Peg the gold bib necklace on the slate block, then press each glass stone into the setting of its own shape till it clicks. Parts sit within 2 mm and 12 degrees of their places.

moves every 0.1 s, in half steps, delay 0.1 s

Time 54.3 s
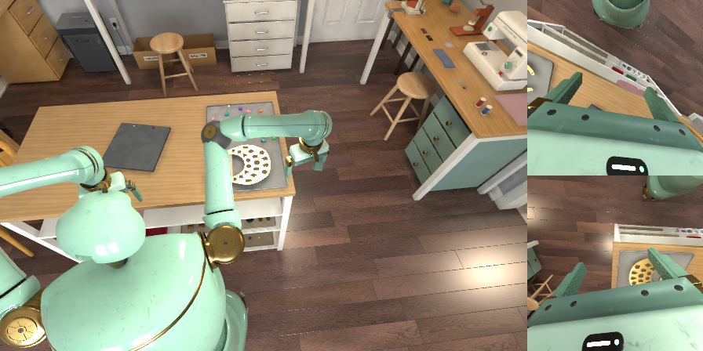C557 R531687377501600500407501463110e461652385 L386686345500600499407500463110e320632316

hold
R500500498 L500500498 B501500498
B503498494
B505497487
R502500502 B507495480
B510494473
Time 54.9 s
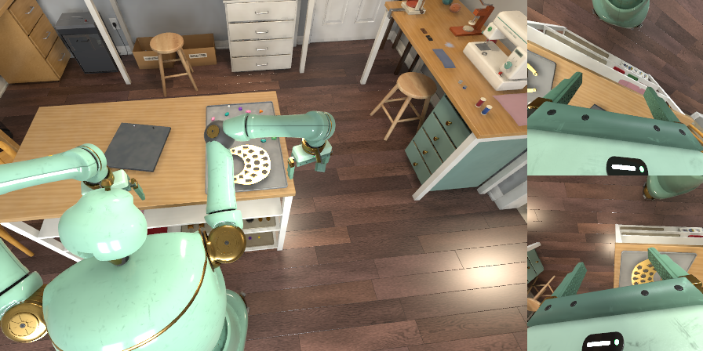C557 R534687376501600500406501465110e463652386 L388686348500600499406500465110e321632319

L502498500 B513492467
B515490461
B517489456
B519488451
B520486446
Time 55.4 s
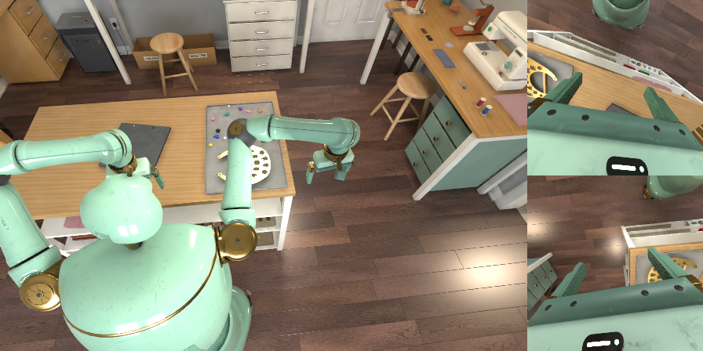C557 R550687368501600500402501479110e480652387 L402686360500600499402500478110e330632339

B521485442
B523484438
B524484436
B525483434
B526482432
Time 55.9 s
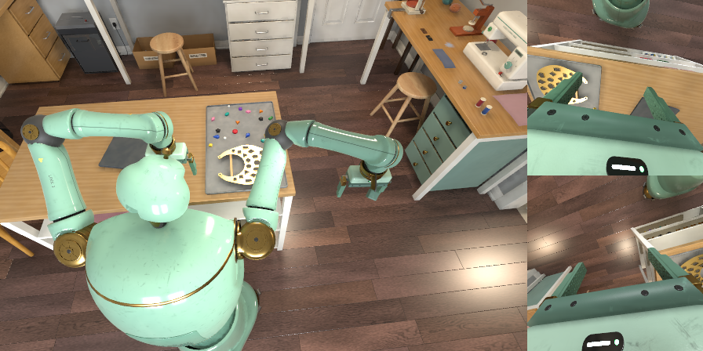C557 R573687352501600499400501500110e508652386 L427686377500600499400500500110e352632371

B526482432
B526483432
B525483432
B525483434
B524483436
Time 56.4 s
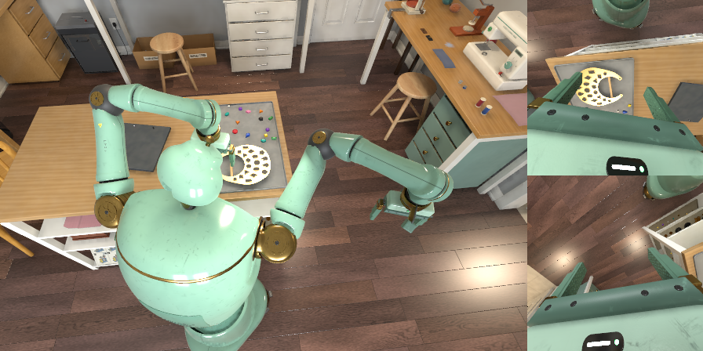C557 R595687328501600499403501525110e540652377 L459686388499600499403500525110e385632401

B523484439
B522485442
B520487446
B518488451
B517489457
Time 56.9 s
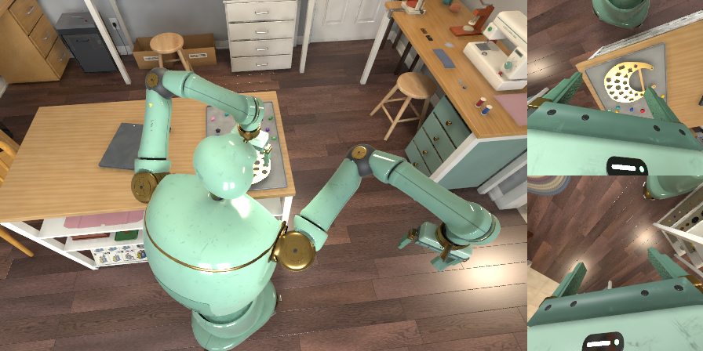C557 R608687303500600499411501545110e565652362 L488686391499600499411500545110e419632420

B515490462
B512492467
B510494474
B508495480
B505497487
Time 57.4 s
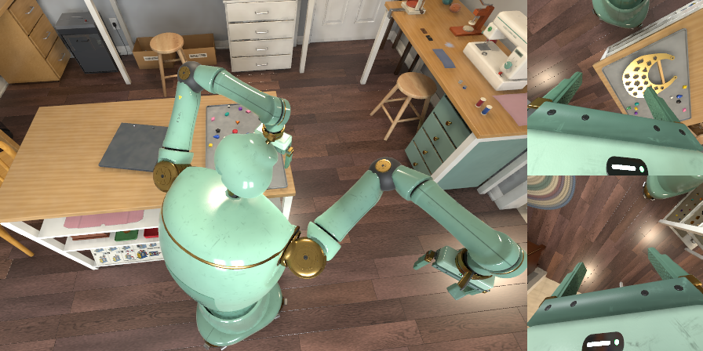C557 R613687287500600499417501556110e580652350 L505686390499600499417500556110e444632428

hold
hold
hold
hold
hold
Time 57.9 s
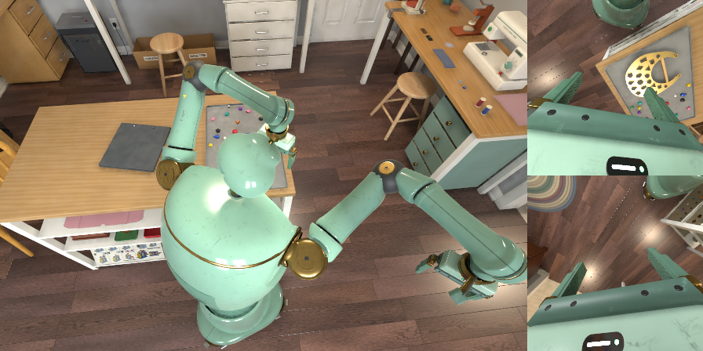C557 R613687286500600499418501557110e581652349 L506686389499600499418500557110e445632428

hold
hold
L498500502
L496508517500494498500
L490522544497482496500e477536535
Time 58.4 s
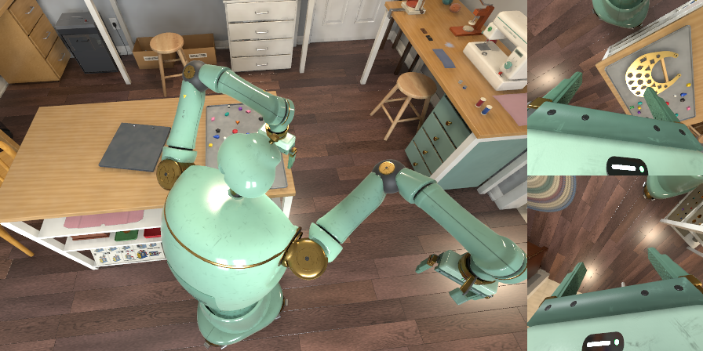C557 R613687286500600499418501557110e581652349 L506686390499600499418500557110e445632428

L482542577497470496500e462568560
L469564603497456496500e443592570
L455586615497446496500e422606567
Re500498500 L440598611500442498500e413614556
L430602598502444502500e412610538
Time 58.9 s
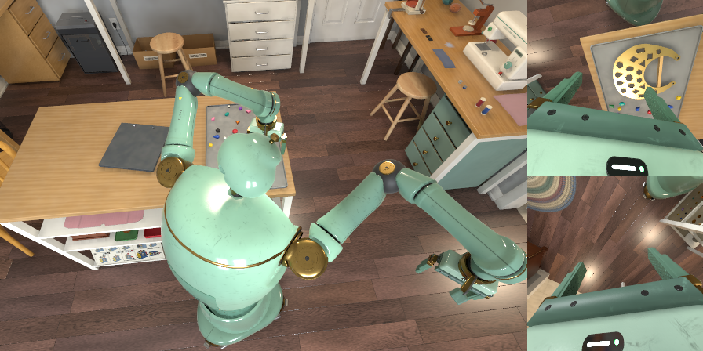C557 R613687286500600499418501557110e581652349 L497705416503600497402503518110e428657445

L432590576503452506500e424590520
L444568552503464506500e441562508
L465538527503478504500e466530501
L485514508e486510500
L496502501e498502500
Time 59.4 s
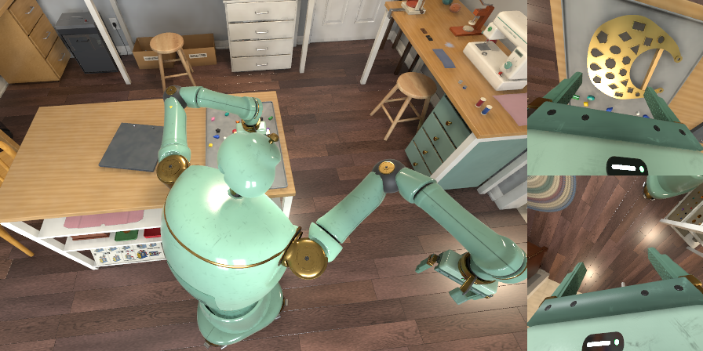C557 R613687286500600499418501557110e581652349 L485720428500600499400500491110e415671448

hold
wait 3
L500498498
hold
hold
hold
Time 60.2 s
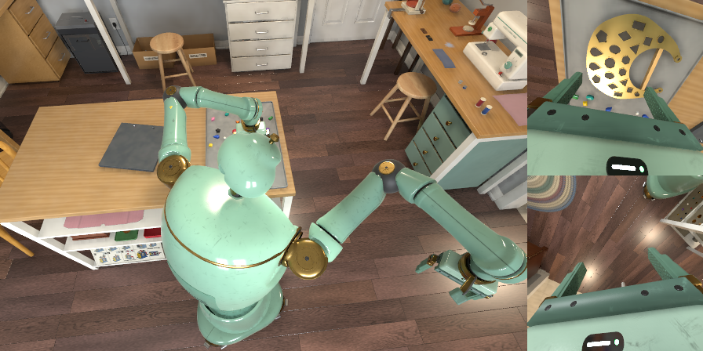C557 R613687286500600499418501557110e581652349 L485720428500600500400500491110e415671448

R500506500 L500506498e500494500
R500522502e511530507 L500524500e500490500
R502540502498500500500e517550510 L500542500e501494504
R502550502e521558509 L500552502e503506506
R500554500e521556509 L500554500498500500500e505516507
R498548498e521550505 L500546500e505518507
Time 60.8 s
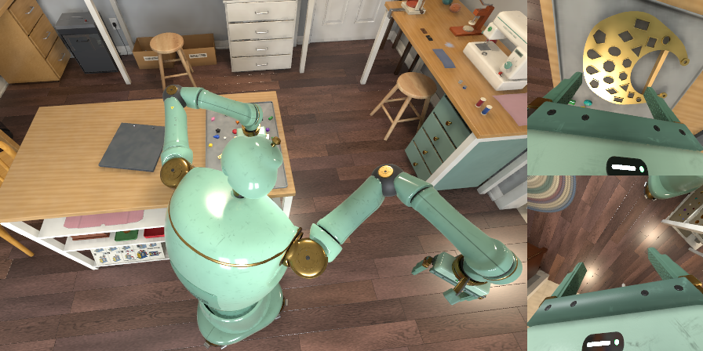C557 R614696287500600498418501557110e585664351 L485730428500600500400500491110e415671449

R497536496502500500500e519538504 L498534498500500500500e503512506
R497520494e514522498 L497518496502500500500e500504502
L497504496e500494498
hold
hold
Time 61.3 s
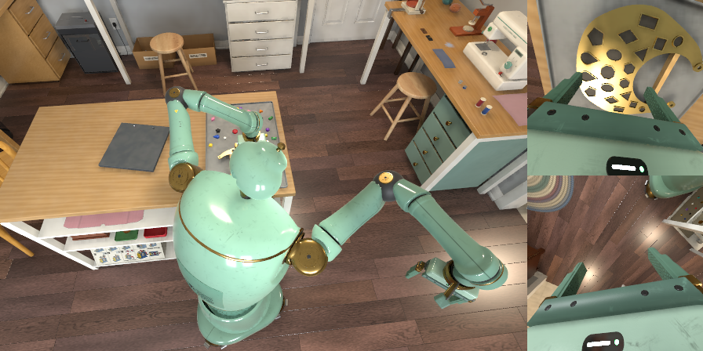C557 R613703286500600499418501557110e588669352 L485736428500600500400500491110e416673449

hold
hold
L500504498500500500460
R498498498 L499510494500500500460
L501518490500500500460
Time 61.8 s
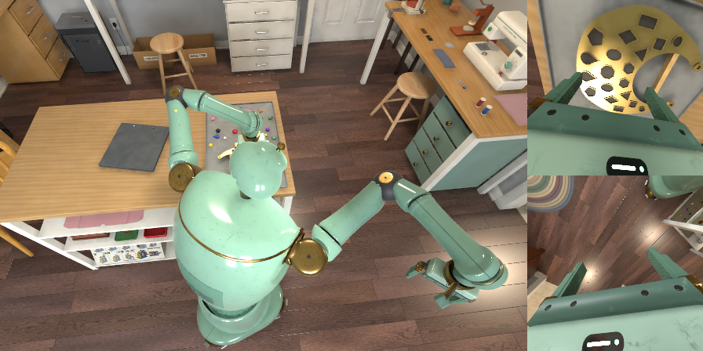C557 R613703286500600499418501557110e588669352 L485736428500600500400500491108e416672449

L503520490500498500500
L501516492
L499512494
hold
hold
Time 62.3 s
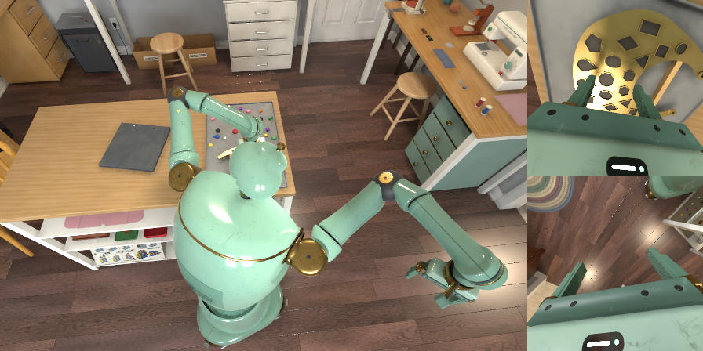C557 R613703286500600499418501557110e588669352 L485741426500600500401500490068e418674450

hold
L500502500500500502500
L500508502
L500510500
L498508500
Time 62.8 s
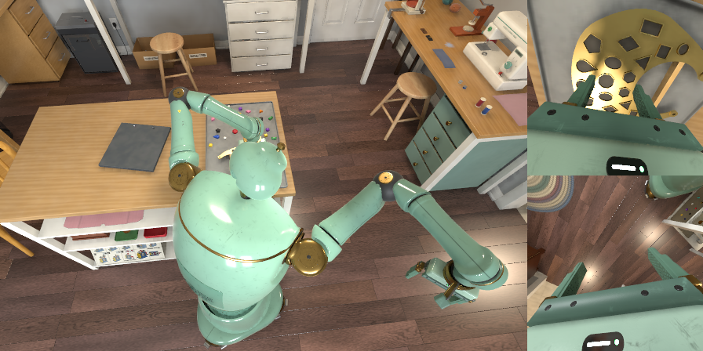C557 R613703286500600499418501557110e588669352 L485742426498600500401499490068e418674450

L498506498
L498504498
L500502500
L500500500
hold
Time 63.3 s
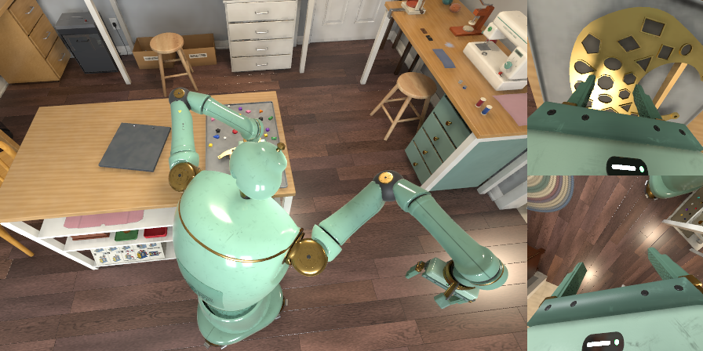C557 R613703286500600499418501557110e588669352 L485743426499600500401499490068e418675451

L500500498500500500477
hold
hold
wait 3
L498496500
L498492500
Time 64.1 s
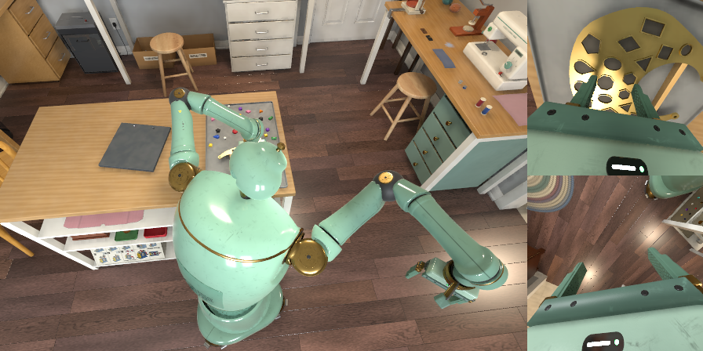C557 R613703286500600499418501557110e588669352 L485743426499600500401499490062e418675451

L500484498
L498476498500502500500
L491476505500508500500
L480476515500514500500
L463478525500522500500
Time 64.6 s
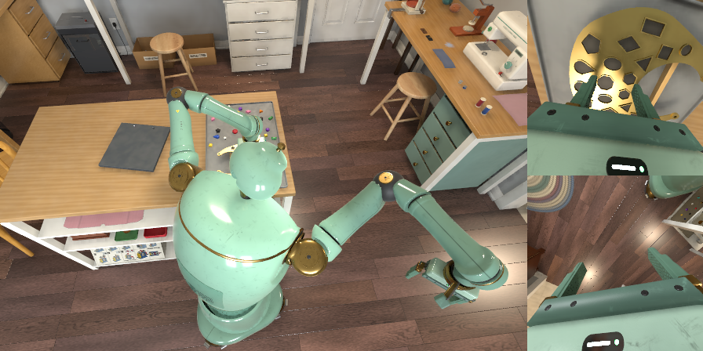C557 R613703286500600499418501557110e588669351 L484739427499600500400499494062e417674450

L448482533500528500500
L431488544502530500500
L420496549502532500500
L414500550500532502500
L412500548500532502500
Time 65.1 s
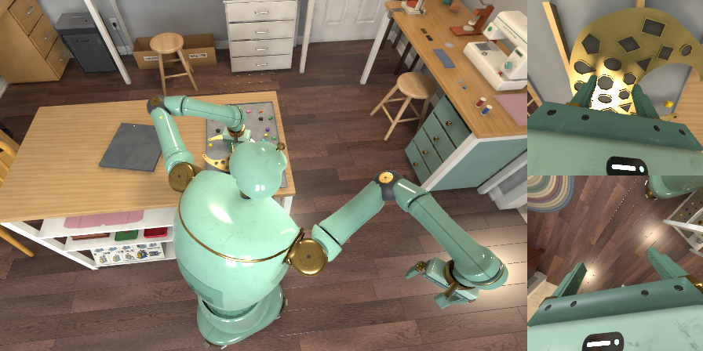C557 R613703286500600499418501557110e588669351 L467737438500600500402500521062e397680446

L411498544502530502500
L409498543502530502500
L409496541502532502500
L408496537500532502500
L406498533500532502500
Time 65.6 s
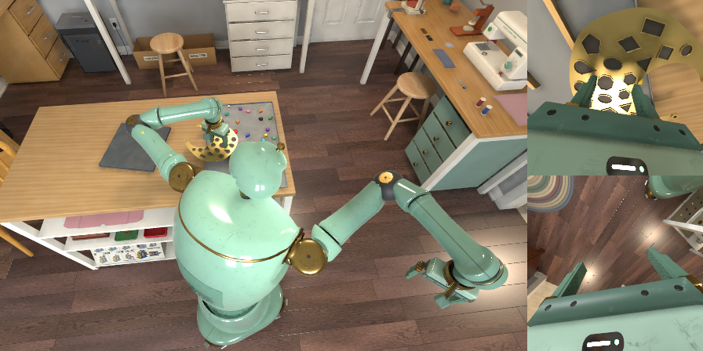C557 R613703286500600499418501557110e588669351 L443737449500600500413500549062e375692433

L403498529502532502500
L402498523502530502500
L402498519502530502500
L399498514500532502500
L398498510500532502500
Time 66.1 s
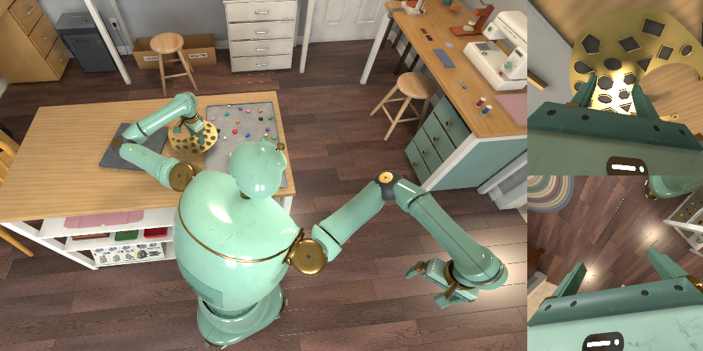C557 R613703286500600499418501557110e588669351 L418737455500600500430500572062e362702416

L400498503500532502500e471516437
Re502500500 L399498497502532502500e473502433
L400496489502532502500e477496431
L401498483503530504500e481494432
L402498477502530502500e482488426
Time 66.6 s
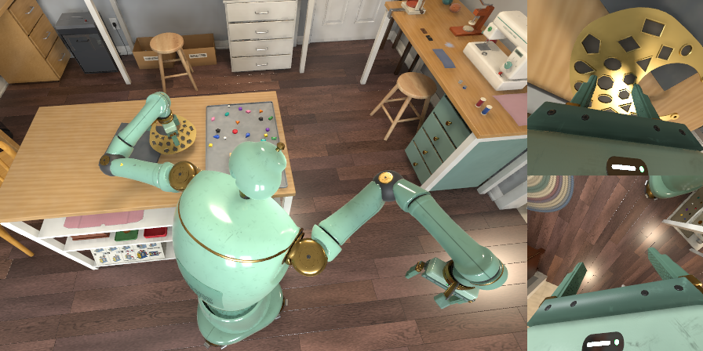C557 R613702286500600499418501557110e588669351 L392737454501600500455501589062e355706398

L401498471500532502500e486486429
L404496464500532502500e491486431
L410496460502530502500e495486430
L411496453502530502500e496490428
L414498449500532502500e499494436
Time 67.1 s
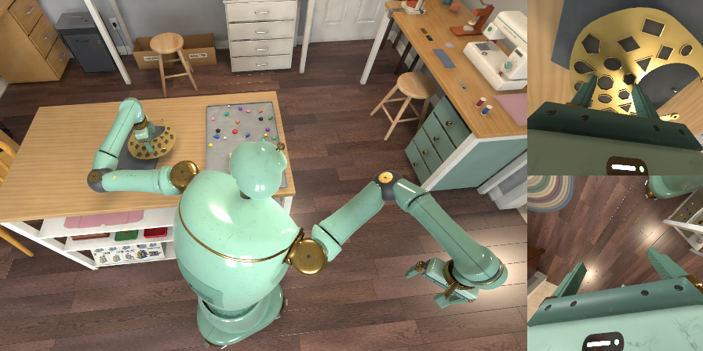C557 R613703286500600499418501557110e588669352 L367737445501600500483500598062e352704379

L429498451500532502500e503504445
L444500459500530502500e505506459
L462500473502524502500e504504471
L478500483500518502500e503504479
L488500489500510500500e501498492
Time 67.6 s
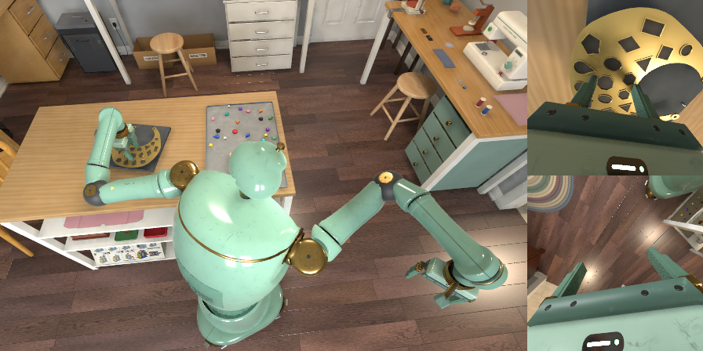C557 R613703286500600499418501557110e588669352 L352738435500600500509500600062e353705366

hold
hold
hold
hold
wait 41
L497496504
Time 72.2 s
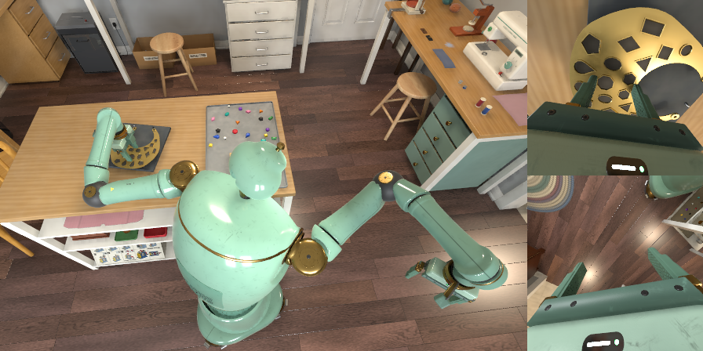C557 R613703286500600499418501557110e588669352 L351738434500600499512501599062e353705365

L493496511
L491498519500500502500
L487498526
L486500530500500502500
L486502528500500502500
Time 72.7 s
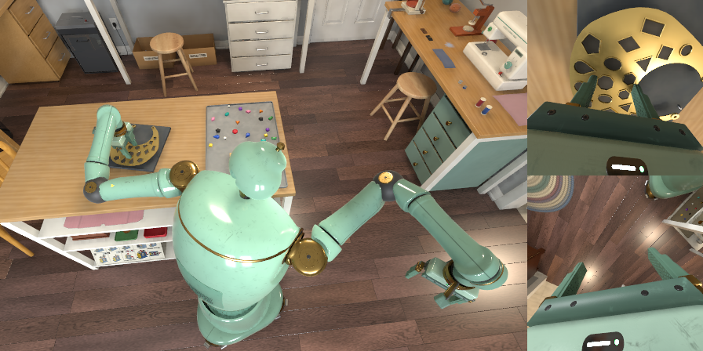C557 R613703286500600499418501557110e588669352 L349738439500600499512501599062e352704369

L489502520
L493500511
L497500504
L498502502e501510506
L500504500
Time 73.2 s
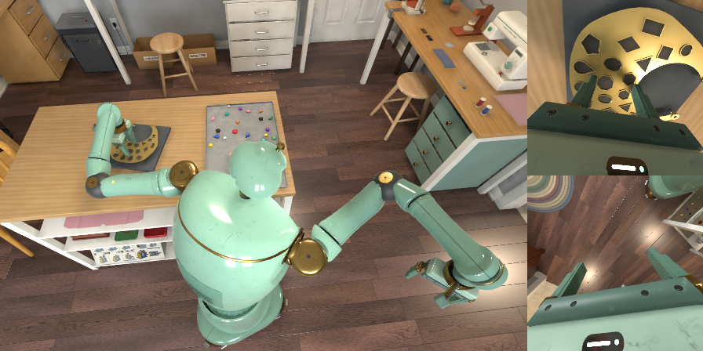C557 R613703286500600499418501557110e588669351 L346740443499600499512501599062e352705374

L500504500
L500506498
L500506498
L500508498
L500508500
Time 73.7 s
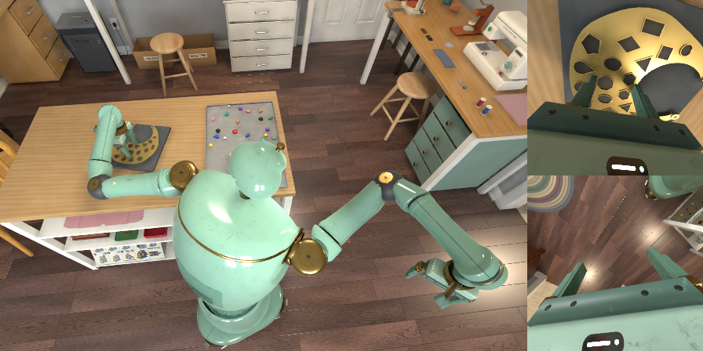C557 R613702286500600499418501557110e588669352 L346743443499600499512501599062e352708374

L500506500
L500504498
L500502498500500502500
hold
hold
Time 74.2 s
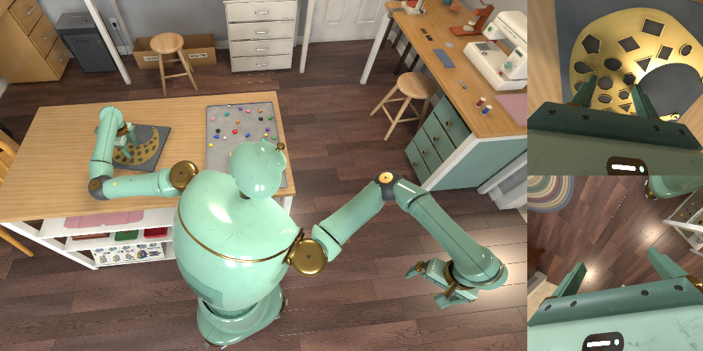C557 R613703286500600499418501557110e588669352 L346744443498600499512501599062e352709374

hold
hold
L500500500
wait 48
L500500498500500500515
L500500498500500500506
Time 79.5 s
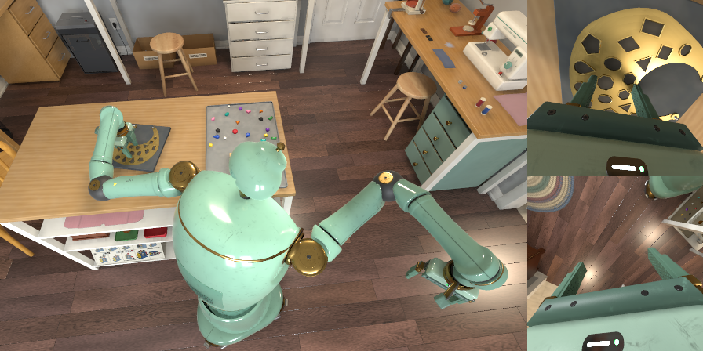C557 R613703286500600499418501557110e588669352 L346744443498600499512501599064e352709373

hold
hold
L500496502
L500486502
L500476500
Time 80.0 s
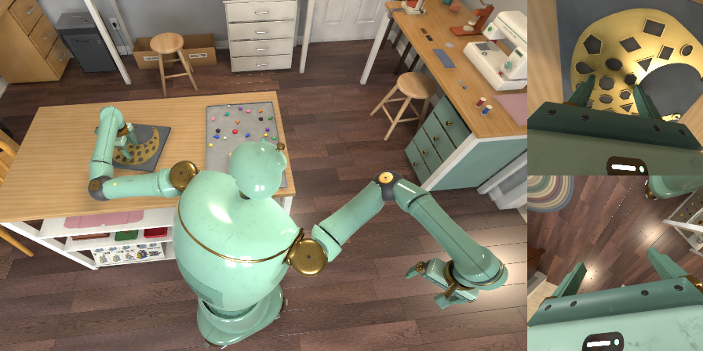C557 R613703286500600499418501557110e588669351 L346744443498600499512501599068e352709374

L500472498
L506476503500498500460e499484506
L522482513500492500460e498484516
L544486524500486498468e499482520
L563490534500480498500e499476534
